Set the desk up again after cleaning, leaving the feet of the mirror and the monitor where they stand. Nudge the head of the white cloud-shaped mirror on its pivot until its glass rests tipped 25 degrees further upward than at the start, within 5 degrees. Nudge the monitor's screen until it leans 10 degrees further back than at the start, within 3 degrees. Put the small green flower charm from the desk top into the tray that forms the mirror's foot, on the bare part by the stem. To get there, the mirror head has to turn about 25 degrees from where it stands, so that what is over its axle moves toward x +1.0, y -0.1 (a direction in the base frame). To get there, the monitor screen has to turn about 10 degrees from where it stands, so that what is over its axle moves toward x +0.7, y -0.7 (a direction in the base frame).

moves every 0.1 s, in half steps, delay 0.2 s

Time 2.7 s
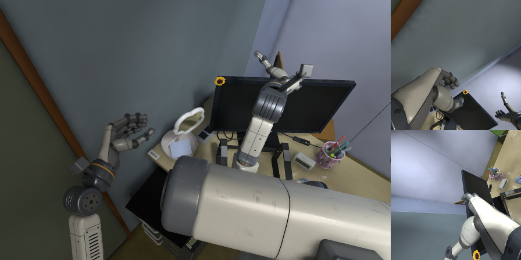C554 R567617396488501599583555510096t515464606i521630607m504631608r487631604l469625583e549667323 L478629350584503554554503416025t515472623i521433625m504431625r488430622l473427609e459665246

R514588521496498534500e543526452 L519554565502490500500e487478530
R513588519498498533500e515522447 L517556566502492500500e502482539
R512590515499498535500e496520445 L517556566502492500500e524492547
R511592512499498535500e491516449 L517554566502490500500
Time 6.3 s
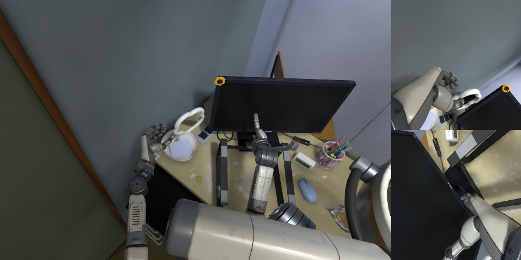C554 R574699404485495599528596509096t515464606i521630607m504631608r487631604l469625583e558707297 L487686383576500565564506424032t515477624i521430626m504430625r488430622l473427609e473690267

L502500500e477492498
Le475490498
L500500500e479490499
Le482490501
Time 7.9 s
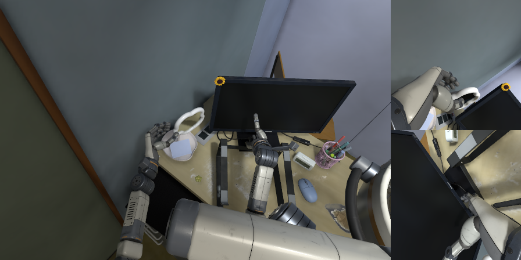C554 R574699404485495599528596509096t515464606i521630607m504631608r487631604l469625583e558707297 L492686387576500565564509424032t515477624i521430626m504430625r488430622l473427609e470684271

L521498517504500501500
L518500514502500501500
hold
hold
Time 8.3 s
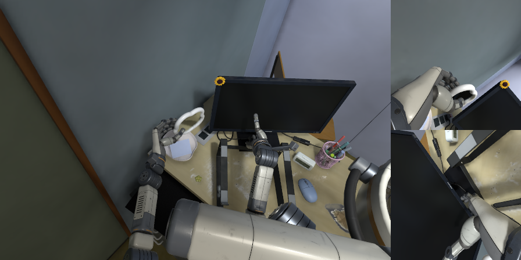C554 R574699404485495599528596509096t515464606i521630607m504631608r487631604l469625583e557707297 L496686391577500564564511424032t515477624i521430626m504430625r488430622l473427609e477683276

hold
hold
Lt500495500i500506499m500504500r500505500l500504500
hold
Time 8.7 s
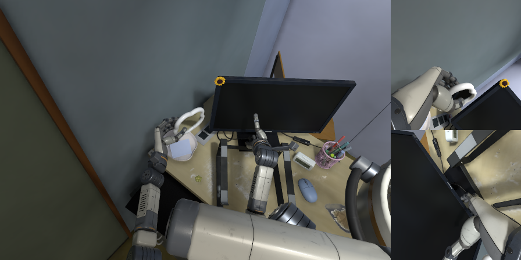C554 R574699404485495599528596509096t515464606i521630607m504631608r487631604l469625583e558707297 L497686391577500564564511424032t515477624i521430626m504430625r488430622l473427609e477683276

Li500505500m500504500r500505500l500505500
Lt500496500i500499500m500504500r500505500l500505500
Lm500504500r500505500l500505500
L500500500498500499500t500496500m500504500r500501500l500505500
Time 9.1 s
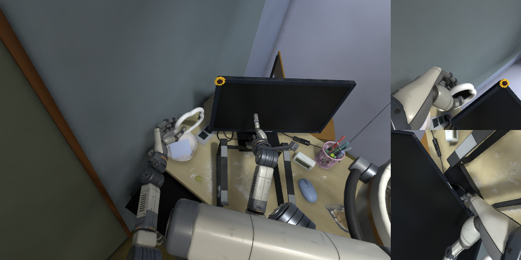C554 R574699404485495599528596509096t515464606i521630607m504631608r487631604l469625583e558707297 L497686391577500564564511424022t515472624i521435625m504434625r488435622l473432609e477683276

Lt500497500m500504500l500505500
Lt500496500i500499500m500505500l500505500
L500502502495500497500t500496500m500499500l500506500
L499502502492500494500t500495498i500502499m500501499r500501499l500499500
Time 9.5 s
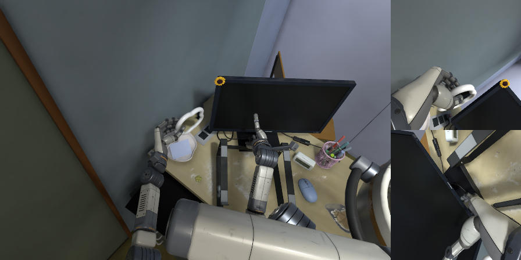C554 R574699404485495599528596509096t515464606i521630607m504631608r487631604l469625583e558707297 L497686391577500564564510424017t515468624i521433625m504439626r487437622l472439609e477682276

L499502502489500490500t501485495i500507498m500503498r500503499
L497504503486500487500t502476490i499512497m500506497
L497504505482500486500t502476491m500507498l500501499
L495504505480500487500r500504499l499504499
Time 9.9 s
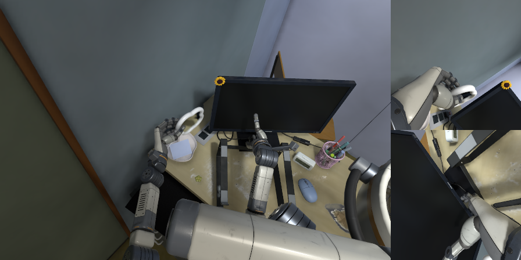C554 R574699404485495599528596509096t515464606i521630607m504631608r487631604l469625583e558707297 L497686391577500564564502423014t515467624i521437624m504439625r487437621l473438610e474681276

L493504506480500485500m500507497
L493504506480500485500t505476490i500502499l499505499
L493506506480498485500t505475490
L492506508479498483500m501506498
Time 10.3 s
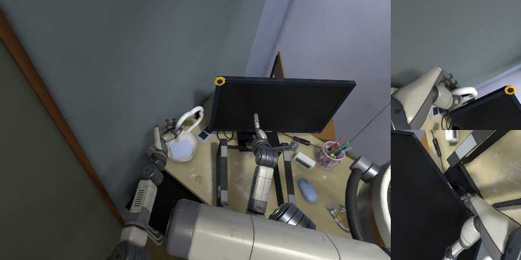C554 R574699404485495599528596509096t515464606i521630607m504631608r487631604l469625583e558707297 L496685392577500564563487424012t513468624i520442623m504439625r487436622l473436610e467675277

L492506508479500483500t506474490i500501500l498505499
L489506507480498485500m500506498
L491508504485498491500
hold
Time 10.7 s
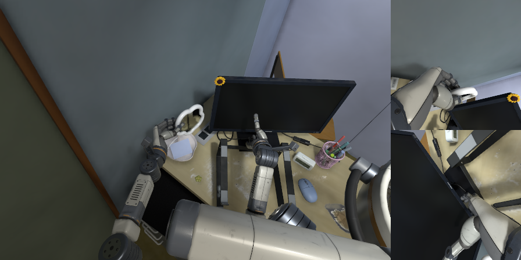C554 R574699404485495599528596509096t515464606i521630607m504631608r487631604l469625583e558707297 L496685394577500564561471426012t514468624i520442623m505439625r487436622l473436609e463667280

hold
Ll498505499
L496510501495500497500t506474490
L496510501490500492500
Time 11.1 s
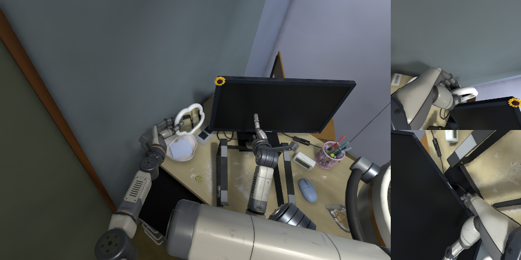C554 R574699404485495599528596509096t515464606i521630607m504631608r487631604l469625583e557707297 L495685394577500564561467427012t514468624i520442623m504439625r487437622l473436609e463666280

L495510503482498486500
L493510504478498485500
L493510504480500487500r501505498l497505499
L494512501485500491500
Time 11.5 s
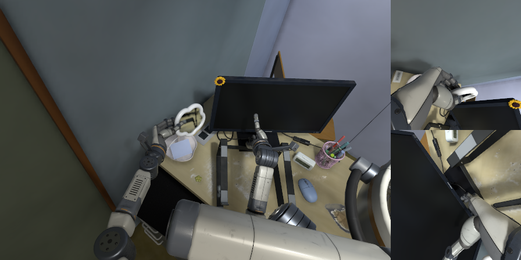C554 R574699404485495599528596509096t515464606i521630607m504631608r487631604l469625583e557707297 L495684394577499564558459430012t514468624i520442623m504440625r487437622l473436609e462660282

Lt506474490
Ll497504500
Lr500504499
R499502502 Lt504480493m500504498r500503499l500503500
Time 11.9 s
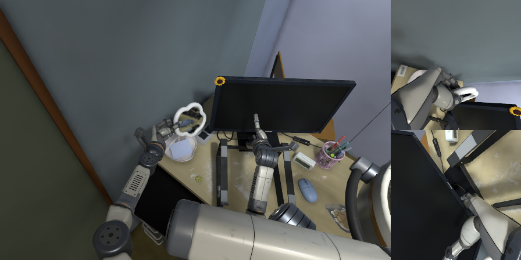C554 R574699404485495599528596509096t515464606i521630607m504631608r487631604l469625583e557707297 L495684395577499564556452432012t515468624i520442623m504440625r488437622l473436610e462658283

R498514509499500502500 L498510500498500500500t501493498i500501500m500501499r500501500l499501499
R498526517499500504500 L498508500500500502500t500501500i500499500m500499500r500499500l499499499
R499534521500502506500 L498504500501500504500t499503500i500497500m500497500r500497500l499498500
R500538523498502509500 L500500500503500505500t499504499i500494500m500495500r500494500l499494500
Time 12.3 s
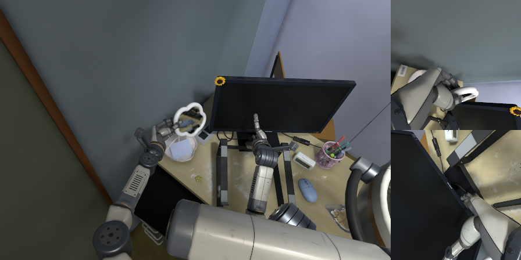C554 R574701405485495599527596509096t515464606i521630607m504631608r487631604l469625583e557707297 L494685395577500564556453432014t516470625i520442623m504439625r488437622l474436609e462658283

R498538523498500509500 L500498500505500505500t499515499i500482502m500484500r500488500l500487500
R498536523500500506500 L502498500505500505500i500485502r500488500l500488500
R500536523503502505500 L500496498505500505500t500509500l500490500
R500534525507502504500 L497494495505500505500t500501500i501497500
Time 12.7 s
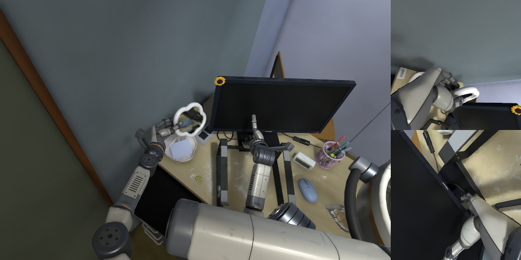C554 R574709410486495599521597508096t515464606i521630607m504631608r487631604l469625583e556707300 L494685395576500564558457431037t515480624i520429624m504428625r488427622l473426610e462660282

R498534525511500501500 L486494487506500507500i501498500
R499530527515500500500 L475494475508500508500
R498528525520500499500 L463490462e448494466
R500526523525500500500 L455486452e436474460
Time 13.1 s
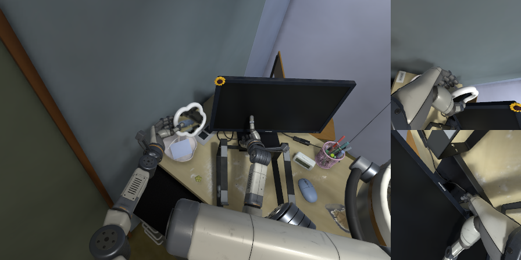C554 R573717417487486598519597516096t515464606i521630607m504631608r487631604l469625583e557706301 L491684391576502565561464429047t515484624i521423625m504422625r488422622l473419610e457661279

R501526520525500500500 L449480439e429468450
R502522514521500501500 L451478428e431470439
R501514506513500501500 L451476420e432464428
R501510498504500499500 L447476412500502498500e436466419
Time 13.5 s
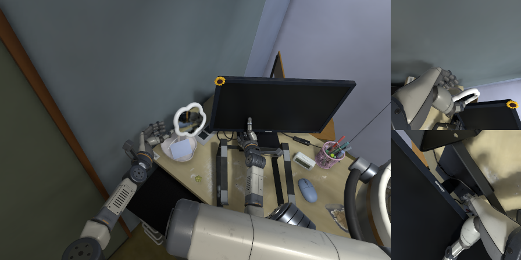C554 R573720422487468594519592534096t515464606i521630607m504631608r487631604l469625583e563706303 L481680378576502565561465429047t515484624i521423625m504422625r488422622l473419610e443654268

L446474409e442470410
L449474412e453480405
L448474410e462488400
L449474412498502499500e472494400
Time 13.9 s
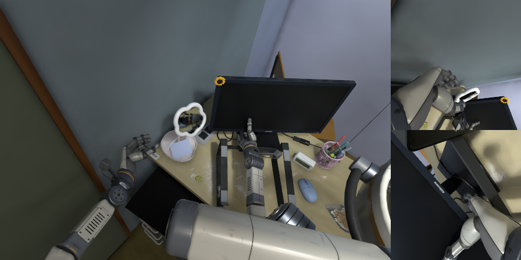C554 R574720422487467593519592535096t515464606i521630607m504631608r487631604l469625583e563707303 L470674359576501565561464429047t515484624i521423625m504422625r488422622l473419610e431647249

L447474412
L447474412
L446476410
L448474410
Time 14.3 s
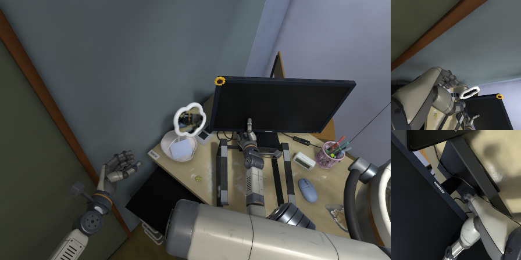C554 R574720422487467593519592535096t515464606i521630607m504631608r487631604l469625583e563706303 L460670342576501565560463430047t515484624i521423625m504422625r488422622l473419610e426646226

L446474410500500498500
L447474414
L453476421
L460480432
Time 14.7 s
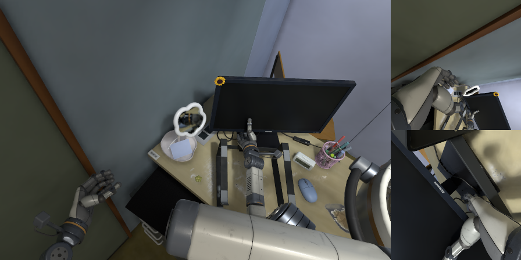C554 R574720422487467593519592535096t515464606i521630607m504631608r487631604l469625583e563706303 L448664322576501565561462430047t515484624i521423625m504422625r488422622l473419610e431649204

L471486452
L479490468
L490494484
hold
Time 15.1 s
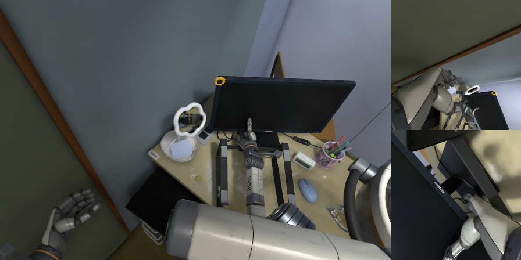C554 R574720422488467593519592535096t515464606i521630607m504631608r487631604l469625583e563706303 L441660308576501565560462430047t515484624i521423625m504422625r488422622l473419610e435647193

hold
hold
hold
R499506496500498508500
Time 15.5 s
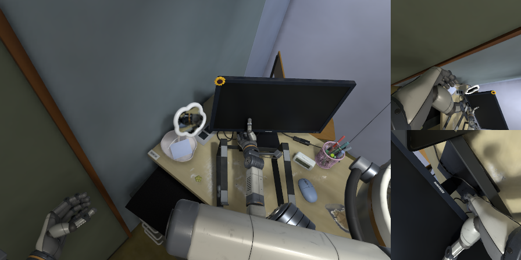C554 R574720422488467593519592535096t515464606i521630607m504631608r487631604l469625583e563706303 L440660307576501565560462430047t515484624i521423625m504422625r488422622l473419610e435647193

R499506496498498517500
R499502496499500521500
R500500498499500519500
R500498500501500512500e512498499
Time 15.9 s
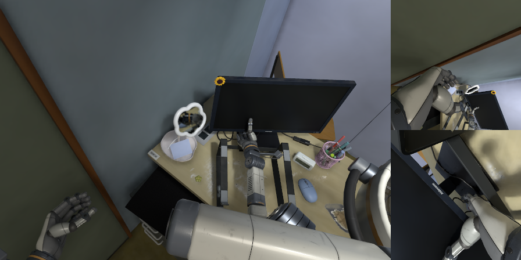C554 R574721422491466594509593534096t515464606i521630607m504631608r487631604l469625583e564706303 L440660307576501565560462430047t515484624i521423625m504422625r488422622l473419610e435647193

R500498500501500504500
hold
hold
Ri502495506m500495507r498495506l494496505
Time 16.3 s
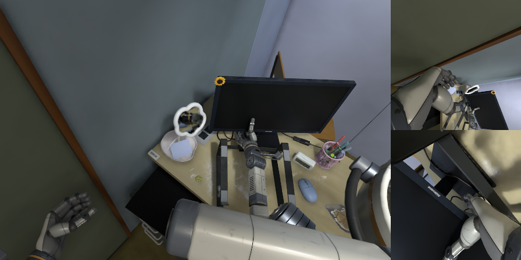C554 R574720422493466594504594534096t515464606i521630607m504631608r487631604l469625583e565706303 L440660307576501565560462430047t515484624i521423625m504422625r488422622l473419610e435647193

Rr499495506l498491510
Ri501487508m500488506r499485508l501493508
Ri501485508m499485506r499485507l501494506
Ri503488507m497492506r496484506l498488509
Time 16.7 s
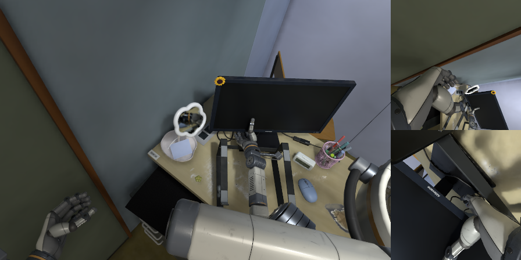C554 R574720422493466594504594534096t515464606i523623614m504624615r486624611l467618592e565706303 L440660307576501565560462430047t515484624i521423625m504422625r488422622l473419610e435647193

Ri504484505m499484503r495484505l495487510
Ri503484505m501484503r497484504l495486508
Ri502484504m502484502r500484503l496485507
Ri500484502m502484500r502484501l498485506
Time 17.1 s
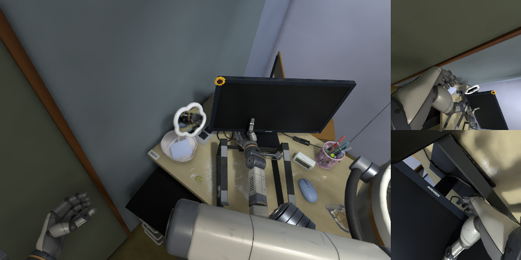C554 R574720422493466594504594534096t515464606i527602622m503604621r481602618l462604603e565706303 L440660307576501565560462430047t515484624i521423625m504422625r488422622l473419610e435647193

Ri499484501m501484499r502484500l501486505
Ri498484500m500485498r502485499l504487503
Ri498484499m500485497r502485498l505487502
Ri498484498m500486496r502485497l505487501
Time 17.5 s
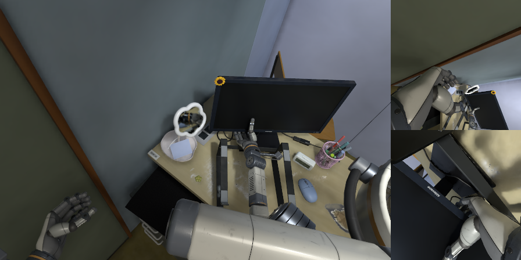C554 R574720422493466594504594534096t515464606i526584625m504586621r483583620l461587609e565706303 L440660307576501565560462430047t515484624i521423625m504422625r488422622l473419610e435647193

Ri498485497m500486496r502486496l505487500
R500502502i498485496m500487495r502486495l505487499
R501502504502500500500i498486495m500487494r502487494l505487498
Ri498486494m501488493r502488493l505488497
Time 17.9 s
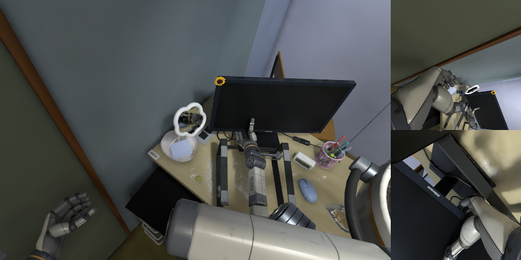C554 R574720422493466594504594534087t515464606i524564622m504568616r486564615l468569610e566706303 L440660307576501565560462430047t515484624i521423625m504422625r488422622l473419610e435647193

R500500502i498487493m501489492r502488492l505488496
R502498501502500500500i498487492m500490492r501489492l505488496
R502498501i498488491m500490491r501490491l505488495
Ri499489491m500491491r500490491l505489495
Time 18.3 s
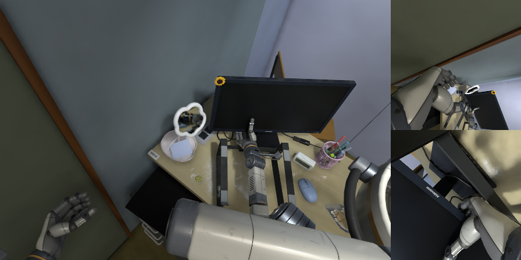C554 R574722423492465593505593535069t515464606i521544613m505551606r490548606l473556607e566706304 L440660307576501565560462430047t515484624i521423625m504422625r488422622l473419610e435647193

R503494497496500501500i499489490m500492490l505489494
R501496498492498500500i499490490m499492490r501496496l505490493
R501496496490498501500i499491490m499492490r500497497l504490493
R501496496488498501500
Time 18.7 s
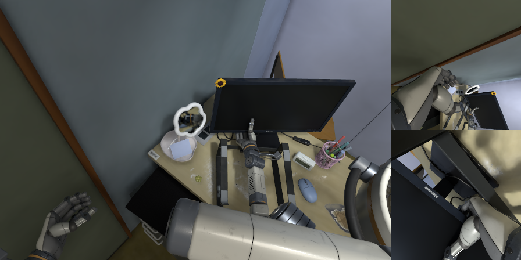C554 R574722423493465594505594535063t516462605i520536606m505545600r489542601l477546602e566706304 L440660307576501565560462430047t515484624i521423625m504422625r488422622l473419610e435647193

R499496494484496502500t498503503r500498498
R499496494482496501500
R498494492482496501500
R496494493479496499500
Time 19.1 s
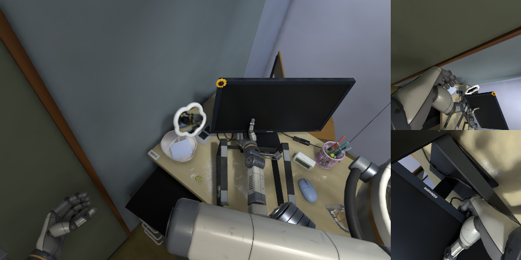C554 R575722423494468594505594532063t516462604i520535605m505544600r489542601l477544601e564706304 L440660307576501565560462430047t515484624i521423625m504422625r488422622l473419610e435647193

R496494493477496500500
R496492491477496500500
R494492491477496500500
R494492491478496502500
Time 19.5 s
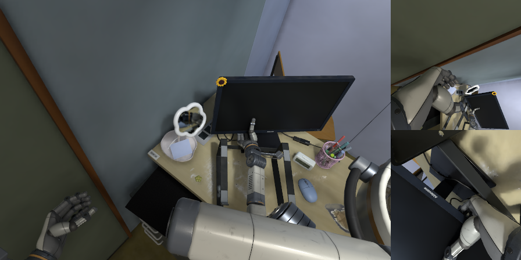C554 R575721422494472596505596528063t516462604i520535605m505544600r489542601l477544600e562706303 L440660307576501565560462430047t515484624i521423625m504422625r488422622l473419610e435647193

R496492491476496502500
R496492491475496500500
R495492489477498500500
R496494491478498502500
